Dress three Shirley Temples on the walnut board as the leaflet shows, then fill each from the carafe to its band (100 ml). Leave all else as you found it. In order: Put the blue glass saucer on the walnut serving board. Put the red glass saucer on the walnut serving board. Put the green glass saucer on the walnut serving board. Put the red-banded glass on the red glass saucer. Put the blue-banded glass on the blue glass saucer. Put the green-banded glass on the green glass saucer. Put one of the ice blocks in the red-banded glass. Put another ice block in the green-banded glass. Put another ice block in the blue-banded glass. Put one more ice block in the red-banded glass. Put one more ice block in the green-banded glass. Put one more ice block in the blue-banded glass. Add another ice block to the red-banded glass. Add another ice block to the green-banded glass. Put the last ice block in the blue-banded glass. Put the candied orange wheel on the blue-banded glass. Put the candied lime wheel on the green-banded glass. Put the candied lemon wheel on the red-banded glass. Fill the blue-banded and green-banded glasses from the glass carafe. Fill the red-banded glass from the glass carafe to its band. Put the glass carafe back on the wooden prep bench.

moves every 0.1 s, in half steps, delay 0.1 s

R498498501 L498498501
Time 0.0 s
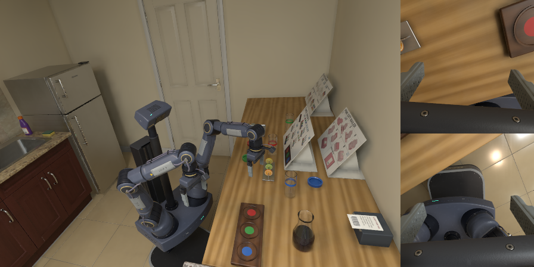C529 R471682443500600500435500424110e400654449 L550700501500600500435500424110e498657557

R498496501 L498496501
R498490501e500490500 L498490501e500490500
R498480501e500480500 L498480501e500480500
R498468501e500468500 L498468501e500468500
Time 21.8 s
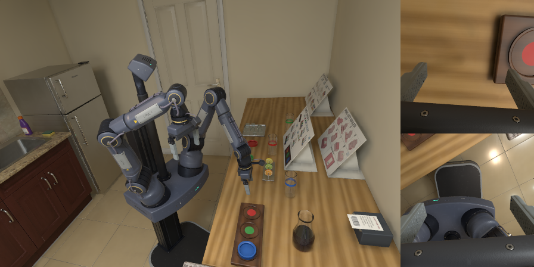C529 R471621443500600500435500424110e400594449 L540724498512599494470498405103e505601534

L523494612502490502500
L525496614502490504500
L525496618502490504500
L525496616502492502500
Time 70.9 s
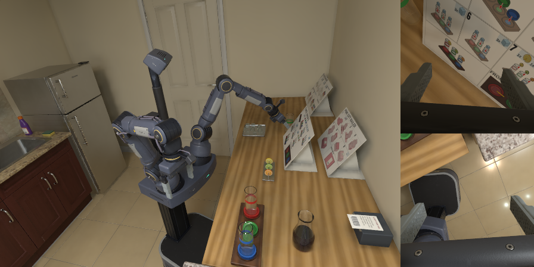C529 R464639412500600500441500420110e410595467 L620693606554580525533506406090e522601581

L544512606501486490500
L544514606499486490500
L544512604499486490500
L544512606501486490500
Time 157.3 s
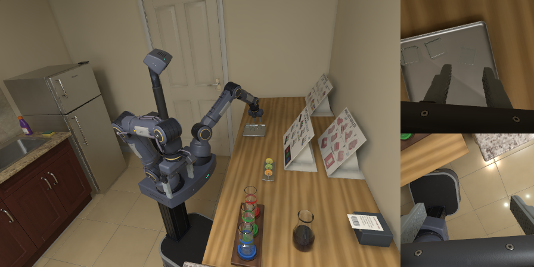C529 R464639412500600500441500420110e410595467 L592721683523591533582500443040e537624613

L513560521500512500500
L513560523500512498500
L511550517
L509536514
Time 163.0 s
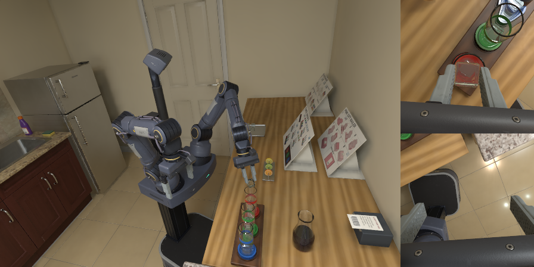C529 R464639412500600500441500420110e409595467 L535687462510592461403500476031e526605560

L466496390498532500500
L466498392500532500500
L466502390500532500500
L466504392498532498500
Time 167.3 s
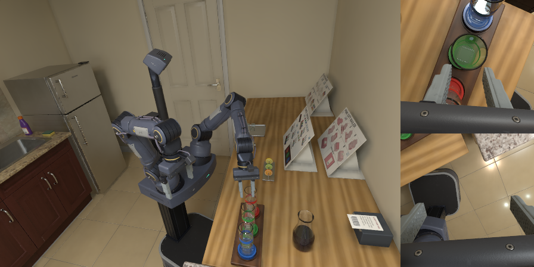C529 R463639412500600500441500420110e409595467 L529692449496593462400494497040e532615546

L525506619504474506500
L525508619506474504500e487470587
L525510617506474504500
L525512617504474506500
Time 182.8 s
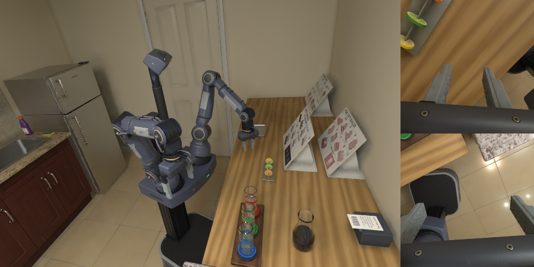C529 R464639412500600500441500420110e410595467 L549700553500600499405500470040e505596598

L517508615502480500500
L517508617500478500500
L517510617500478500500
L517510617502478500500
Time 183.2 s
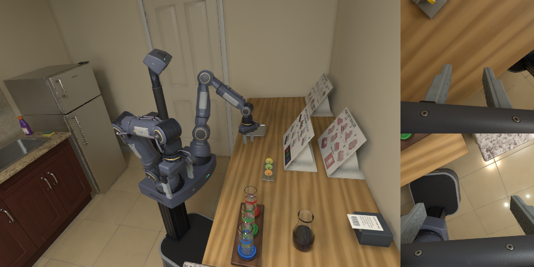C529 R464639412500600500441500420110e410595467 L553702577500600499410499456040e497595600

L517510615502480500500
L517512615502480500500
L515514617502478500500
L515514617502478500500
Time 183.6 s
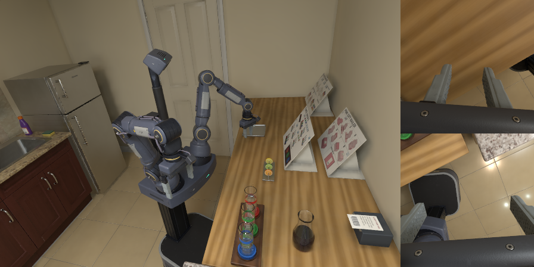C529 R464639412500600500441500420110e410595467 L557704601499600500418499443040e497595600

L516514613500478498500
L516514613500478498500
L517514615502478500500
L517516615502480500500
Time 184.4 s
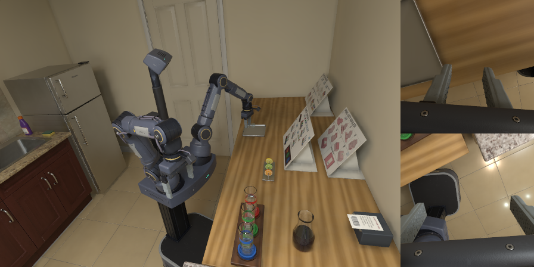C529 R464639412500600500441500420110e410595467 L565711648499600500439499420040e515604608

L517520615502478498500
L516518613502478500500
L516518613500478500500
L514518613500480498500
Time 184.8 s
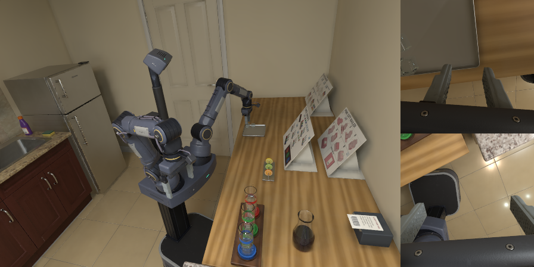C529 R464639412500600500441500420110e410595467 L569715671499600500452499412040e525615618

L515520615502478498500
L516518611502480500500
L515516593502482500500
L512512573502486498500
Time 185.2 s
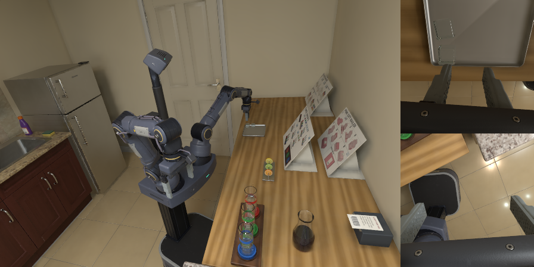C529 R464639412500600500441500420110e410595467 L572719694499600499466499406040e530634631

L507506544502492498500
L501500516
hold
hold
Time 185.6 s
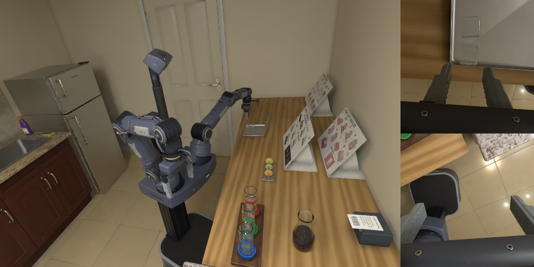C529 R464639412500600500441500420110e410595467 L573721702500600500470500404040e531647638

hold
hold
L498498498
L496498496
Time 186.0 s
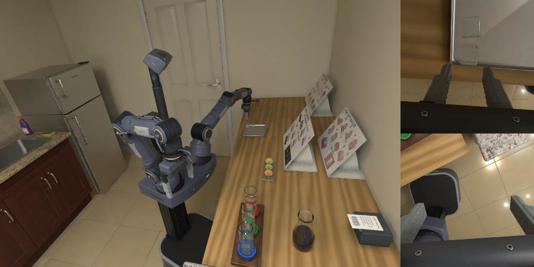C529 R464639412500600500441500420110e410595467 L573721702500600500470500405040e531647638

hold
hold
L498496498
hold
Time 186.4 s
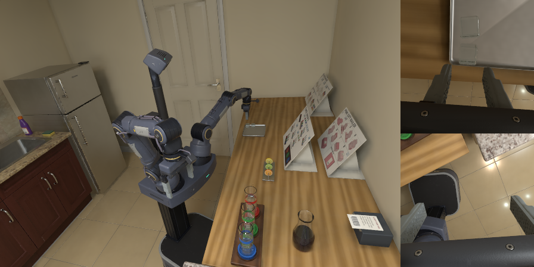C529 R464639412500600500441500420110e410595467 L573721702500600500470500405040e531646638

L498510498500496500500
L498534498500490500500
L498556498500488500500
L498566498500488500500
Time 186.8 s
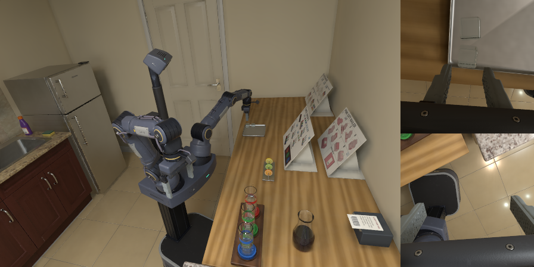C529 R464639412500600500441500420110e410595467 L573725701500600500475500403040e531647638

L498560498500492500500
L496548498
L496528500
hold
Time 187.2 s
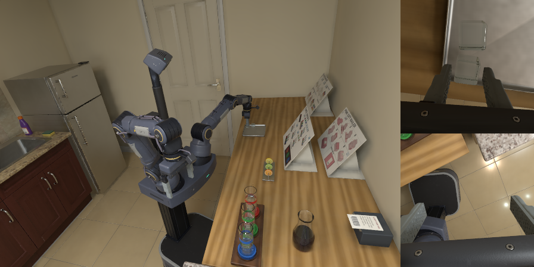C529 R464639412500600500441500420110e410595467 L573737701499600500479500402040e533653639

hold
L498498498500500500486
hold
hold
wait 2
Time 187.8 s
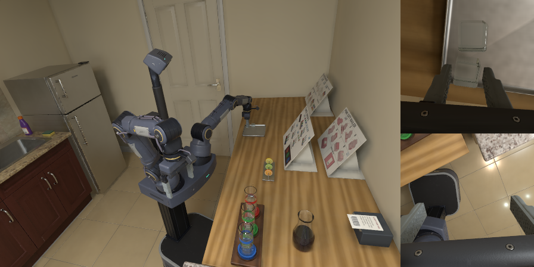C529 R464639412500600500441500420110e410595467 L573738701499600500479500402040e533654639

hold
hold
hold
L498468500
L498440494
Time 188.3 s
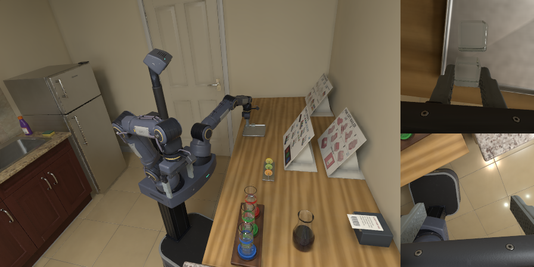C529 R464639412500600500441500420110e410595467 L573738701499600500479500402031e533654639

L492430468500506498500
L486448435500512500500
L483462407500516500500
L480472393500518500500
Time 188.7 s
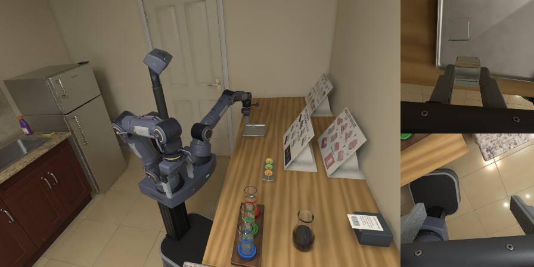C529 R464639412500600500441500420110e410595467 L572727695500600500475500403031e532640634

L478476387498520500500
L477476385498520502500
L477476383498520500500
L477476383500520500500
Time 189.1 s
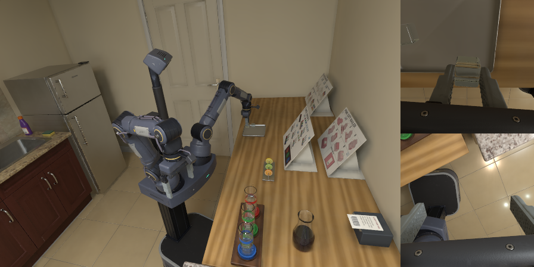C529 R464639412500600500441500420110e410595467 L568722673500600500462500407031e527620621

L478476387500520500500
L479476385498522502500
L477476385498520502500
L477476383498520500500
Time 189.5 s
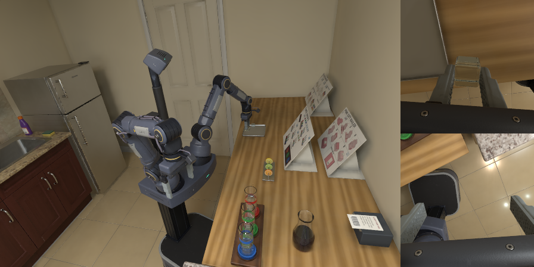C529 R464639412500600500441500420110e410595467 L564717649500600500449501414031e519607610

L479478385500520500500
L479478385498522500500
L480478387498522500500
L478478387498520500500
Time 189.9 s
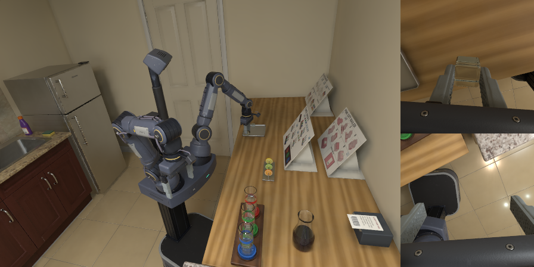C529 R464639412500600500441500420110e410595467 L560713625500600500437501423031e509599603

L477478385500520500500
L479480385500520500500
L480480387498520502500
L480482387498518502500
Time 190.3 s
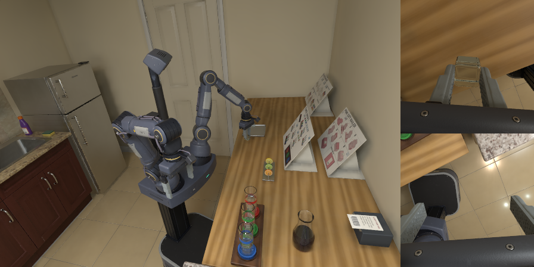C529 R464639412500600500441500420110e410595467 L556709602501600501426501433031e499595600

L480482387498520500500
L480482387498520500500
L480482387498520500500
L479482385500522500500
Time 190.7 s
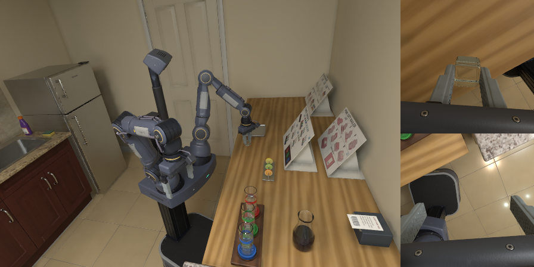C529 R464639412500600500441500420110e410595467 L552705578500600500417500444031e497594600

L480482387498522500500
L479482385498520500500
L479482385498520500500
L477482385500520500500
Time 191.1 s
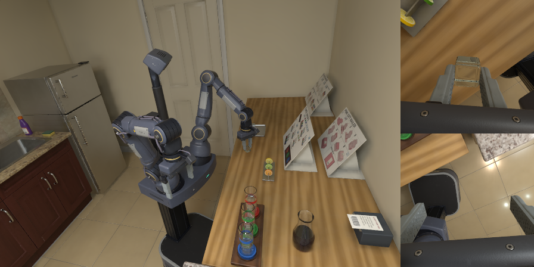C529 R464639412500600500441500420110e410595467 L547701555500600500410500457031e503595598

L480482387498520500500
L480482387498520500500
L479482385498522500500
L480482387500520500500
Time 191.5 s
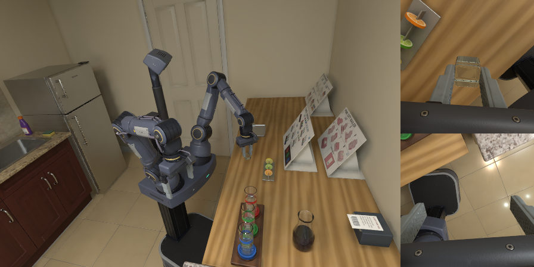C529 R464639412500600500441500420110e410595467 L543698531500600500405500470031e513597590

L480482387500520500500
L480482387498520500500e546526427
L478482387498520500500
L480482389498520500500
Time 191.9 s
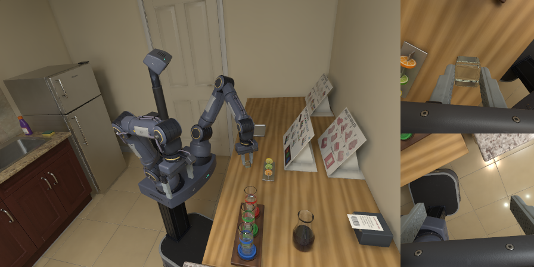C529 R464639412500600500441500420110e410595467 L539694507500600500401500485031e523602576

L480482387500522500500
L480482389500522500500
L480484389498522498500
L480484387498522498500
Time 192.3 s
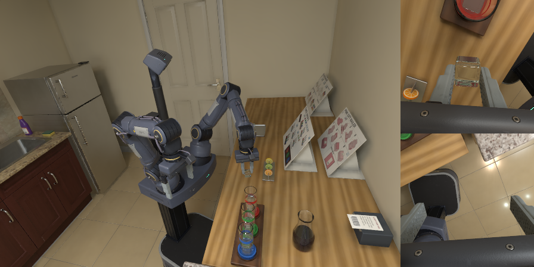C529 R464639412500600500441500420110e409595467 L535691483499600501400499500031e528608557

L479488385498520500500
L479494385500518500500
L480506387498518500500
L480516393498520498500
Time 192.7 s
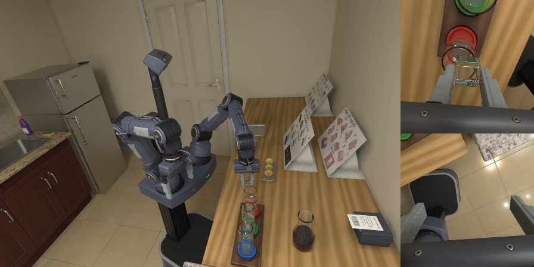C529 R464639412500600500441500420110e409595467 L531688459499600501401499514031e527617536

L483522409498518498500
L486522431498514498500
L494514462
L499504488
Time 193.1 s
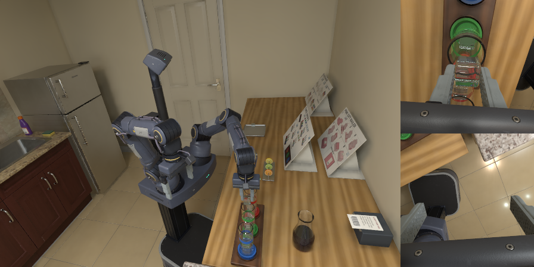C529 R463639412500600500441500420110e409595467 L527693440500600500403500526031e521630518

hold
L500498504500500500500
hold
hold
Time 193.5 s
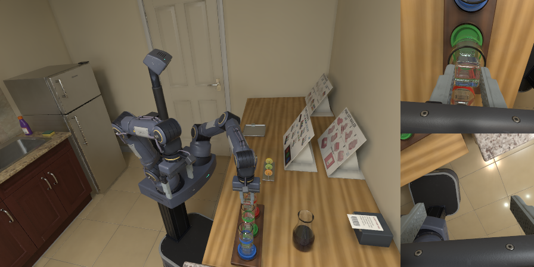C529 R464639412500600500441500420110e409595467 L527693438500600500404500527031e520631516

hold
hold
L500496504
L502496506
hold
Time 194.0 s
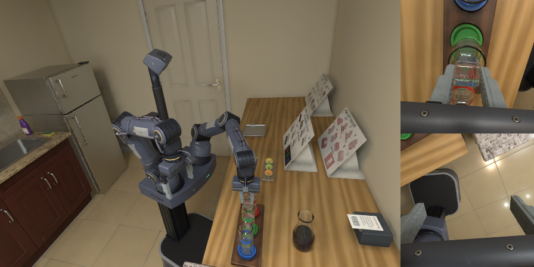C529 R463639412500600500441500420110e409595467 L527693438500600500404500527031e520631516

hold
hold
L498512504
L498526506
L498536506
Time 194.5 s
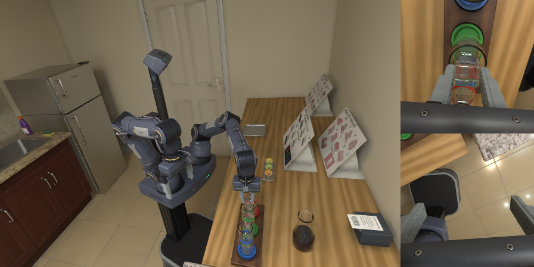C529 R463639412500600500441500420110e409595467 L527694438500600500404500527031e520631517

L498530504500500500513
L498518502
hold
hold
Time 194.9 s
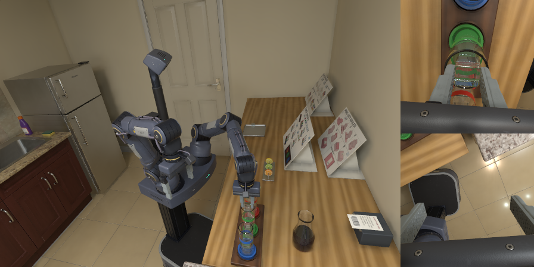C529 R464639412500600500441500420110e409595467 L527700439500600500404500527038e521632516

hold
L500498504
hold
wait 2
L503480524498496500496e515484521
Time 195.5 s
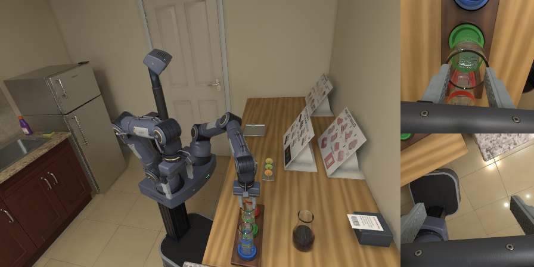C529 R463639412500600500441500420110e409595467 L527700439500600500404500527044e521632516

L509464548498492498500
L517464579496486498500
L518478603496482498500
L521488617496480498500
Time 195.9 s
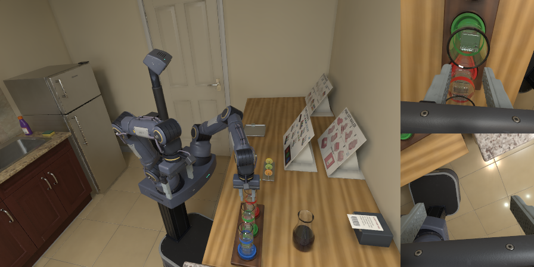C529 R464639412500600500441500420110e409595467 L529695447501600499402501522040e525625526

L521492619496480498500
L521498617496478498500
L521502615496478496500
L521506619496478496500
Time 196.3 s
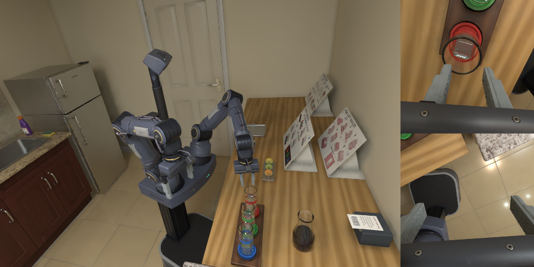C529 R463639412500600500441500420110e409595467 L533694470503600495400504508040e528612548

L521508617496480498500
L521508617496480498500
L523508619496478496500
L521508615496478496500
